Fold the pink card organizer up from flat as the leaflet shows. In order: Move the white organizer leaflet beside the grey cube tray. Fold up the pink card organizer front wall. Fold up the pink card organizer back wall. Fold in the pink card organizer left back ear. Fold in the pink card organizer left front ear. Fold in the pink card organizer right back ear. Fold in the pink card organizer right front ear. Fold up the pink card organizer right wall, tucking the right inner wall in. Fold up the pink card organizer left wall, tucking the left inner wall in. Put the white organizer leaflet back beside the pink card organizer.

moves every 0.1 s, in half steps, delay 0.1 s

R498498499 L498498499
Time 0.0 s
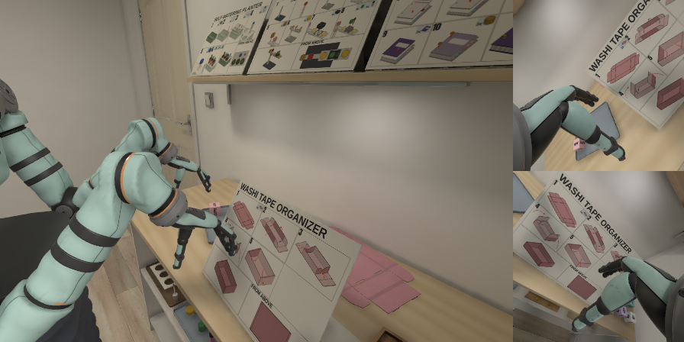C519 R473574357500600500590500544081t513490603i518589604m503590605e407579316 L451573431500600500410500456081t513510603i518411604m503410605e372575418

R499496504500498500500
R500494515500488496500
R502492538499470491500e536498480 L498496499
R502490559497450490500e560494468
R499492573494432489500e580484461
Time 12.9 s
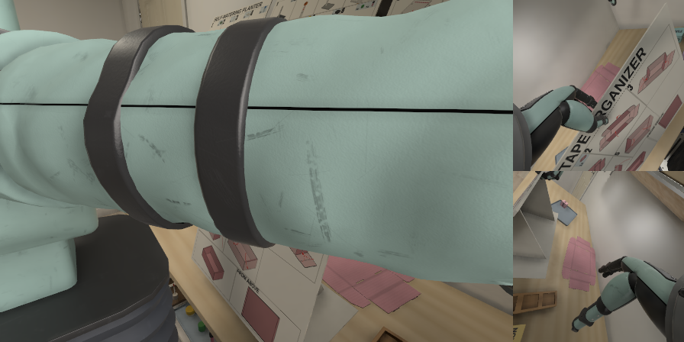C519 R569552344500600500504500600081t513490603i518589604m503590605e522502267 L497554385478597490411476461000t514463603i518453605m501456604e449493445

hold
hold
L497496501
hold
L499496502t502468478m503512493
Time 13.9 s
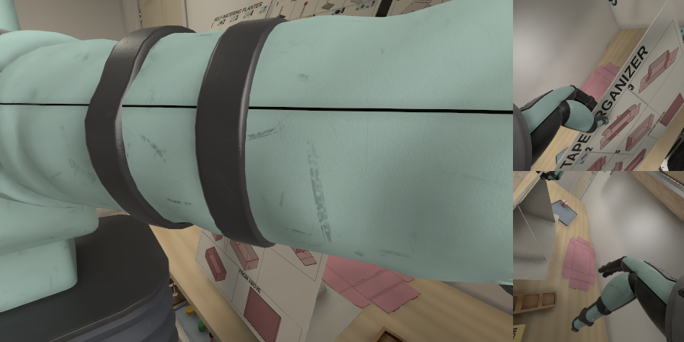C519 R569552344500600500504500600081t513490603i518589604m503590605e522502267 L498554386478597490411476461000t514463603i518453604m503455605e449492445

L476460532500488500500m503512492
L466454550500484500500
L458464559500480500500
L455478566499478502500e449482543
L453490574499476502500e444494545
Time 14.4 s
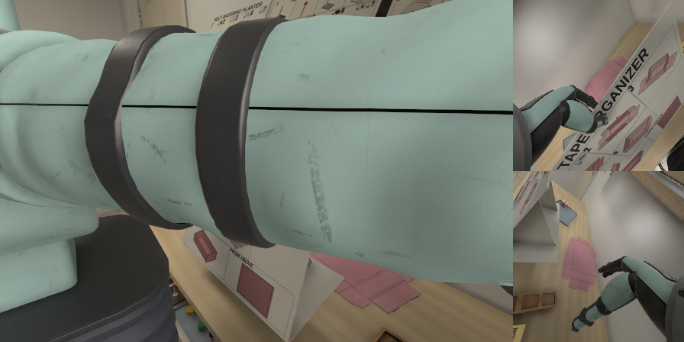C519 R569552344500600500504500600081t513490603i518589604m503590605e522502267 L491546397480597487417476450000t513463603i518453604m501456604e441485452

L449496581502474501500
L446496587502472501500
L441496591501470503500
L438496596499468502500
L435496601499466502500
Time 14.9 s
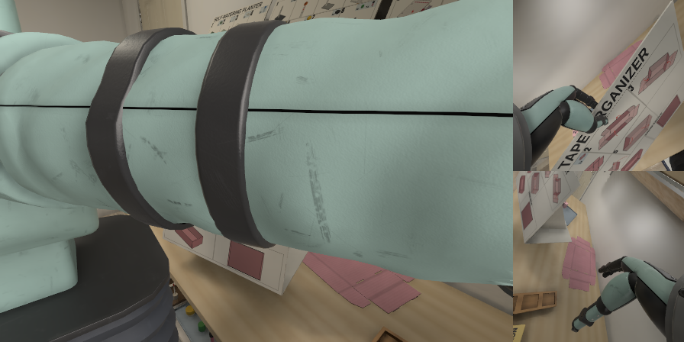C519 R569552344500600500504500600081t513490603i518589604m503590605e522502267 L477546420484597482433476430000t513463603i518453604m501456604e421482465

L434496605501466503500
L433496609502464501500t502468479i499523487m503513493
L431498613502464501500
L432498616502464501500
L431496617502462501500t501468479m500511494
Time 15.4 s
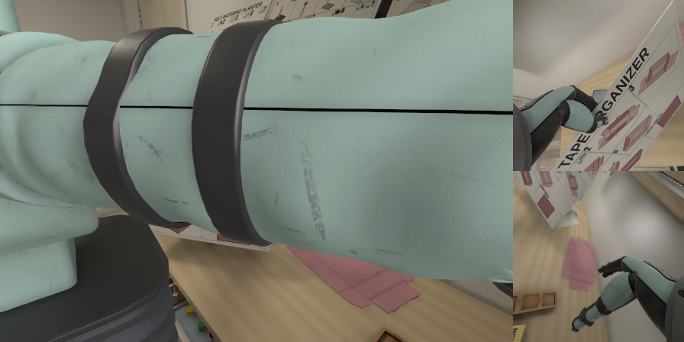C519 R569552344500600500504500600081t513490603i518589604m503590605e522502267 L461546446490597478456476413000t513463603i517453604m504455604e391481472

L430496616501462503500
L432496616501464503500m498510495
L432496616502464501500
L433496614502464501500
L435496610502464501500m501513492
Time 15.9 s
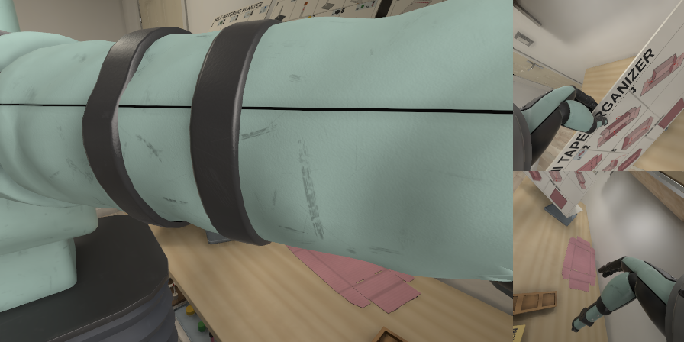C519 R569551344500600500504500600081t513490603i518589604m503590605e522502267 L442546481498597475492475403000t512463603i517453604m502454605e368481469

L439496608502466501500m502514491
L441496604503468499500m501513492
L441496600503470499500m498511494
L444496595502470501500
L448496588502472501500t503468479m501514493
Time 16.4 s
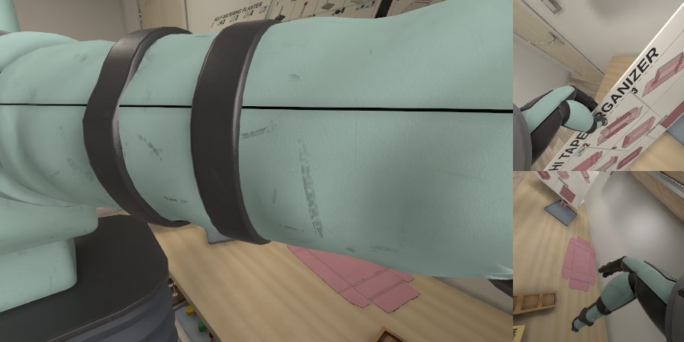C519 R569551344500600500504500600081t513490603i518589604m503590605e522502267 L426546510506597476522475406000t511463603i517454604m503454605e362482466

L453500582502476501500
L457508575502478501500
L462520566502478501500t504468479m503515491
L466536559503480499500
L472552544503486499500
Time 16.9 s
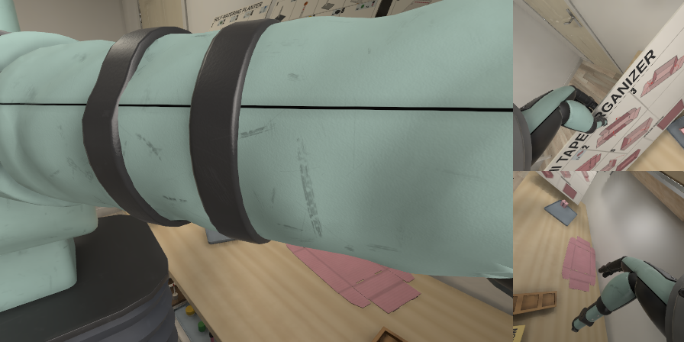C519 R569551344500600500504500600081t513490603i518589604m503590605e522502267 L415550531511597477542475413000t511463603i517454604m503454605e366485469

L483562523m500513493
L485560515e522518510
L481550519e520520509
L475538530
L465530538
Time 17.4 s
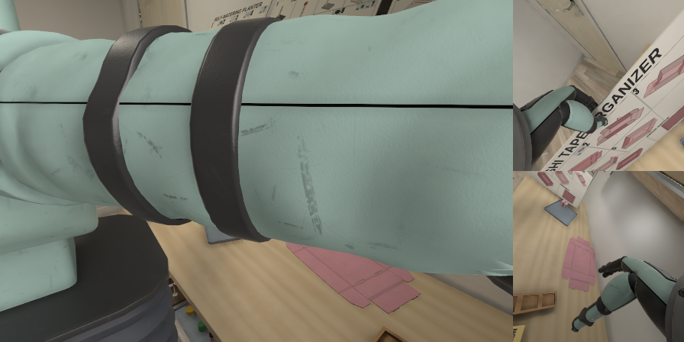C519 R569551345500600500504500600081t513490603i518589604m503590605e522502267 L410565538512597478546475415000t512463603i517454604m506454605e372491472

L465522538
L471518532
L478516524
L485510515
L492504507
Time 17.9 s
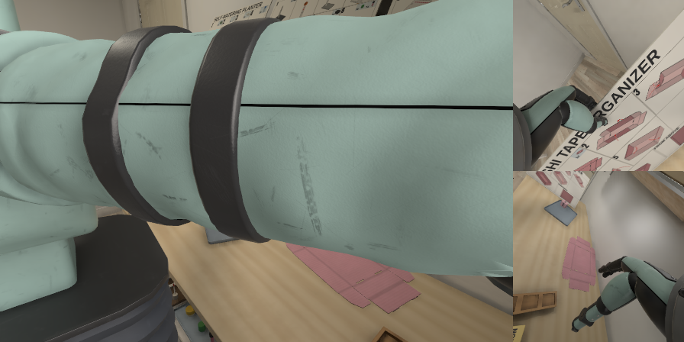C519 R569551345500600500504500600081t513490603i518589604m503590605e522502267 L402572549512597478546475415000t512463603i517454604m506454605e377499474

hold
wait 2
L499498497t501483492i500512495m499507497
Lt499500500i500501500m500501500
L500498496t500501500i500499500m500499500
Lt500501500i499499500m500499500
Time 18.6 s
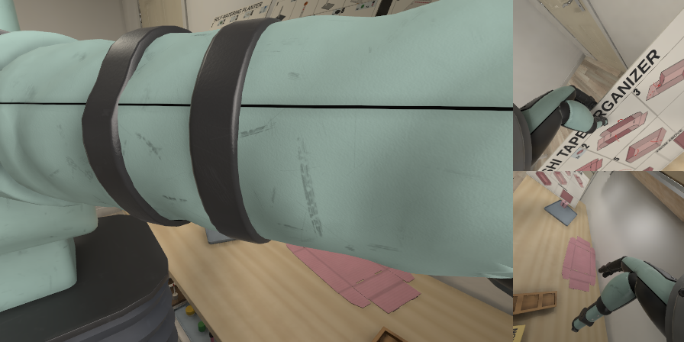C519 R569551344500600500504500600081t513490603i518589604m503590605e522502267 L401573550512597478546475415000t512464604i518453605m506453606e377500474

Lt500502499i500499499m500498499
Li500498499m501498499
Lt500512500i500491500m500491499
Lt500517501i500483500m499485499
Lt500520501i500476499m498480499
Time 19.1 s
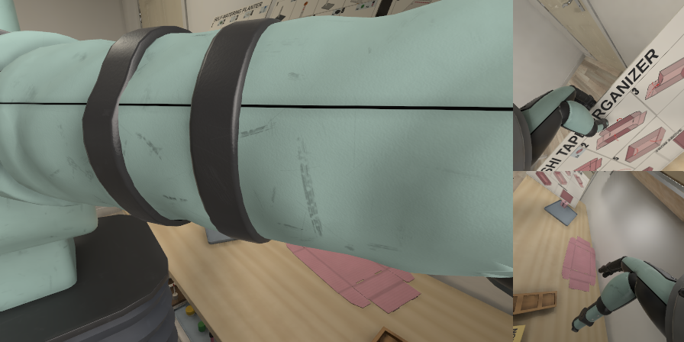C519 R569551344500600500504500600081t513490603i518589604m503590605e522502267 L402573549512597478546476414004t512466603i517450604m506450605e377500474

Lt500519501i500478500m498482500
Lt500519500i500483500m499484500
Lt501519500i500487500m499485500
Lt501518499i501491500m499485501
Li501494499
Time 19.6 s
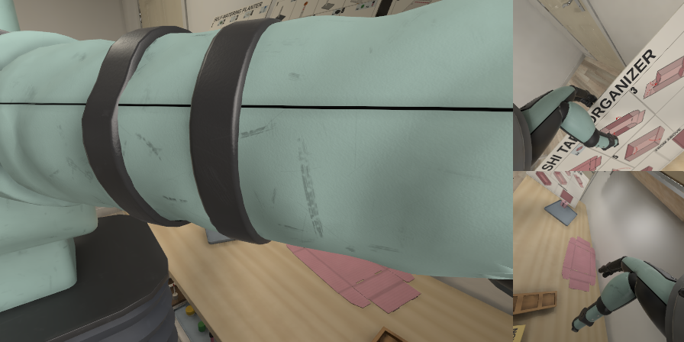C519 R569551344500600500504500600081t513490603i518589604m503590605e522502267 L402573549512597479546476414067t512498605i517417605m504421605e377500474

Lt500506499m500495500
Li500499500
hold
hold
L497490501
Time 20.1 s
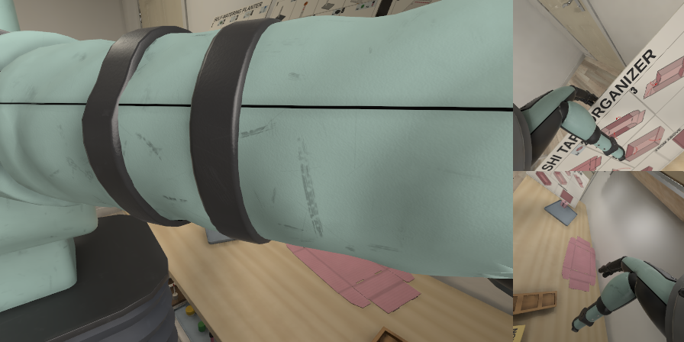C519 R569551344500600500504500600081t513490603i518589604m503590605e522502267 L402573549512597478546476414081t513510603i518410604m503411605e377500474

L492480507
L487466511
L484454516
L482446520
L480442521
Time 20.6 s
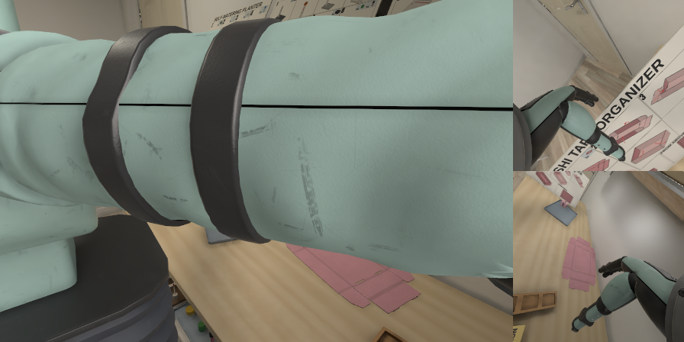C519 R569551344500600500504500600081t513490603i518589604m503590605e522502267 L399567552512597478546475415081t513510603i518411604m504411605e378499474

R494498506500498500500 L500450500502506501500
R487498520500494500500 L535470457505516503500
R482498529500492500500 L558484422507524504500
R477496533500490500500 L573488403508530502500
R474496538500488500500 L583488395508532502500
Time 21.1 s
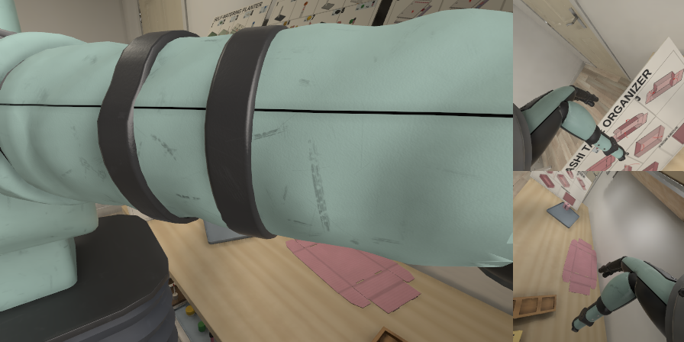C519 R567552349500600499500501600081t513490603i518589604m503590605e523502270 L404557547507598481537479409081t513510603i518411604m504411605e371491472

R474498543500488500500 L586488392506534501500
R475498546500488500500 L589490391506536501500
R476498544500490500500 L589492391506534501500e504484497
R474498543500490500500 L587490390507534499500
R474498543500488500500 L587490390507534499500
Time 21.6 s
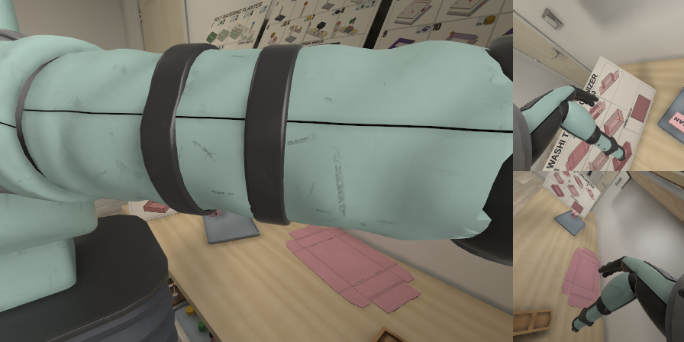C519 R560552361500600499489501599081t513490603i518589604m503590605e526504277 L428555518500599489506489401081t513510603i518411604m504411605e365484468

R475498541501488498500 L585494389507534499500
R475496541501488498500 L587494390506534497500
R474496543500488500500 L587494390506536497500
R473498545500488500500 L587494390508536498500
R474498543502490501500e505500537 L585494391508534498500
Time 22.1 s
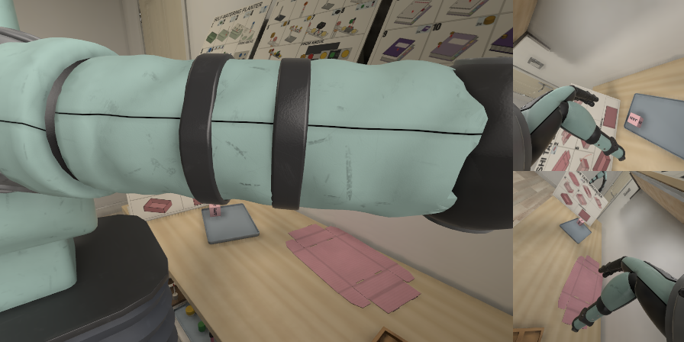C519 R554552373500600499478501598081t513490603i518589604m503590605e528506287 L451553490499600497474497403081t513510603i518411604m504411605e374485471

R474498543502490501500 L584494391506534497500
R473498542500488500500 L584494393506534494500
R473498542500488500500 L584496393506534494500e598512496
R474498543500488500500 L584496393508534493500
R475498541501488498500 L584496393507534492500
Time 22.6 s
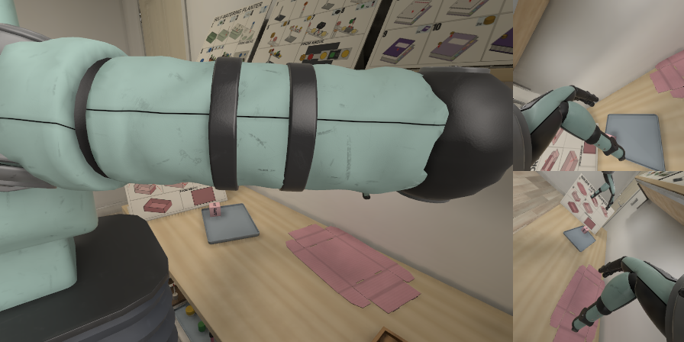C519 R547552385500600499468501595081t513490603i518589604m503590605e529507297 L475553461503600505445506417081t513510603i518411604m504411605e397489473

R475496541501488498500 L583496395507534492500
R474498543500490500500 L581496394507536492500
R472498544500490500500 L581496394505536491500
R472498544501488498500 L583496395505534491500e588518455
R475498541501488498500 L580498400505532491500e582514449
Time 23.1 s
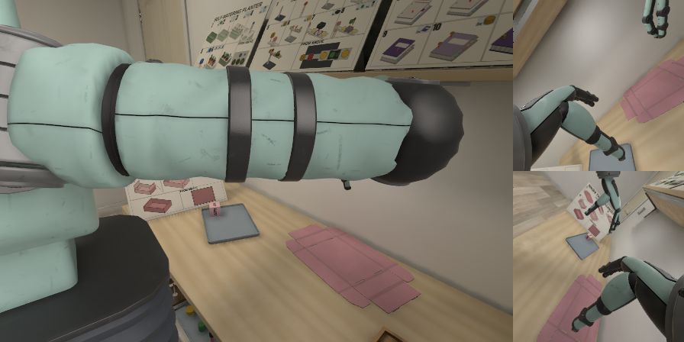C519 R540552398500600498457502590081t513490603i518589604m503590605e529508310 L499552432511599509421515440081t513510603i518411604m504411605e425494466

R484496525 L550498434501522494500e547514469
R492496507 L515498476
hold
R496498500
hold
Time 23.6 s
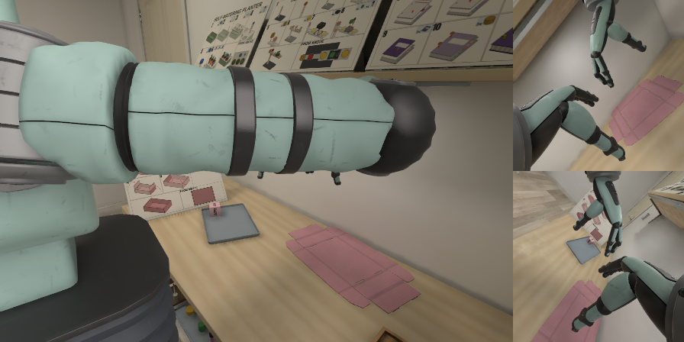C519 R537552404501600499453502588081t513490603i518589604m503590605e528508316 L511552417516598509414519453081t513510603i518411604m504411605e436496459

hold
R501498498
R502498496
L498496499
hold
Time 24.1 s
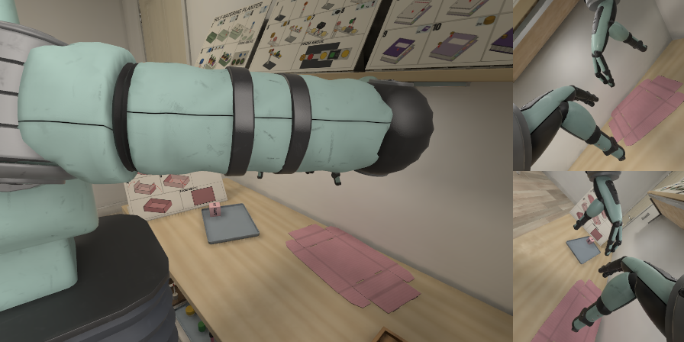C519 R538553404501600499453501588081t513490603i518589604m503590605e528508316 L511552418517598509414519453081t513510603i518411604m504411605e436496459

hold
hold
R498498499 L498500499
R498506499e499514506 L498506499e501522503
R498516499e502532505 L498516499e499540506
R498526499e503544506 L497526501e501550507
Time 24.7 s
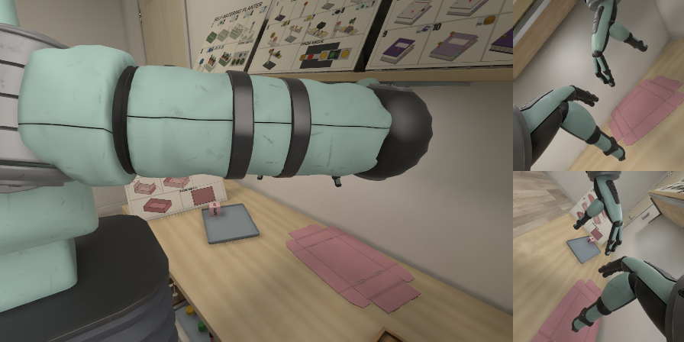C519 R538554403501600499453502588081t513490603i518589604m503590605e528509316 L511554418517598509414519453081t513510603i518411604m504411605e436498459

R498534499e504552505 L497534501e502556508
R497538501500500500500e504556505 L500538500e503562506
R496546498e504558505 L498546499e506566506
R498540499e505550503 L498540499e506558506
R498534499499500502500e507546504 L496534498e506552506
